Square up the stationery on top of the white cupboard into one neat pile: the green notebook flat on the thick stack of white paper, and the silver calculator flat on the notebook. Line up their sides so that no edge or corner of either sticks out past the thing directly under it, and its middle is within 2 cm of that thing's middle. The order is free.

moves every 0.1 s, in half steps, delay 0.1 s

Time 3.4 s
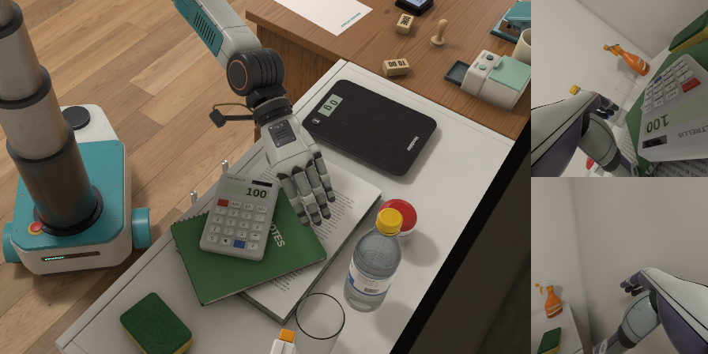C552 R380636357572564473495466406093t515490622i521603619m504605623r487605619l472601598e300645453 L514691391536588468480541589093t513509622i521397619m504395623r487394619l472398598e449642493

L489500501t503501500
L495500496t503501500
R499500502
L497500497t504500500
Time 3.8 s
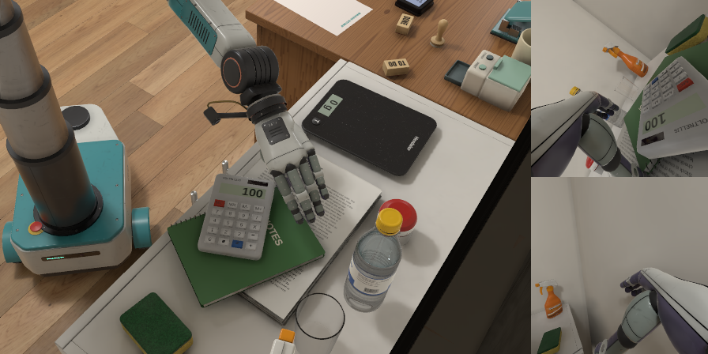C552 R380636357571564473495466406093t515490622i521603619m504605623r487605619l472601598e300645454 L513691391536588468481541589093t513511622i521397619m504395623r487394619l472398598e448643494

R500500500 L500496497
R500500500 L506480500t505499500
L507462495
L486452482501496508500t501499500
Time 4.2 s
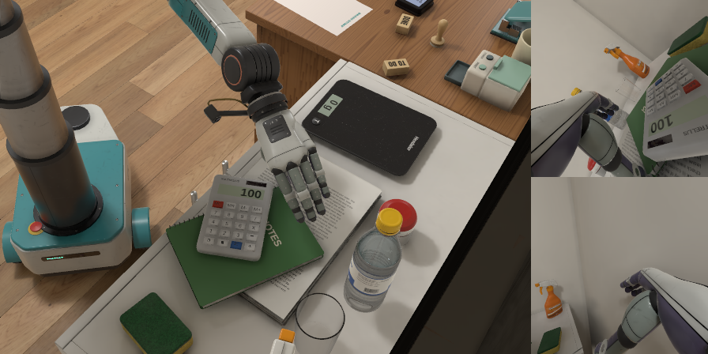C552 R380636357571564473495466406093t515490622i521603619m504605623r487605619l472601598e300645454 L514687390536588468480541589093t518510622i521397619m504395623r487394619l472398598e448643493

R500498500 L457454467503490518500t498500500
L430472455504486522500
L414494449505484528500e440512444
L410504448505484531500e463504457
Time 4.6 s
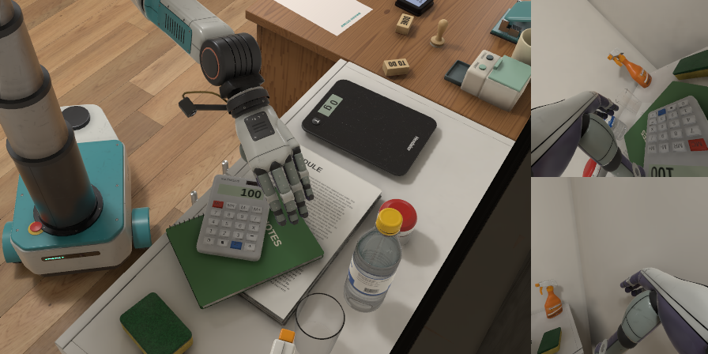C552 R380636357572564473495466406093t515490622i521603619m504605623r487605619l472601598e300645454 L499681380523594473465534588093t516510622i521397619m504395623r487394619l472398598e435646482

L411506446505484531500t499500500e476500463
L410506445505484531500e483496464
L408506444505484531500e491492465
L413508448503484530500e498490466
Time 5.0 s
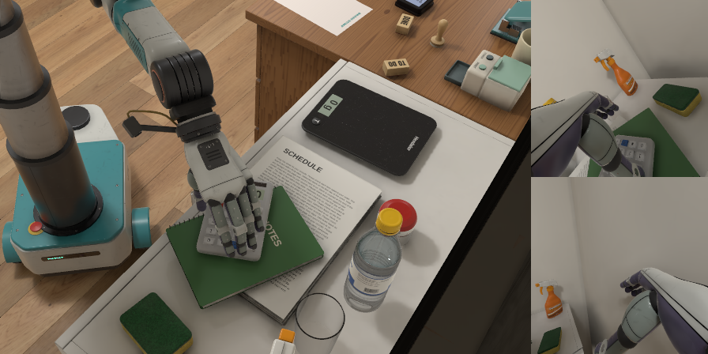C552 R380636357572564473495466406093t515490622i521603619m504605623r487605619l472601598e300645454 L478683368503598478448520583093t515510622i521397619m504395623r487394619l472398598e431645474

L419508453503484527500e504490469
L431506461503486524500e508488473
L444506467503490521500e511488475
L457504476502492515500e511490481
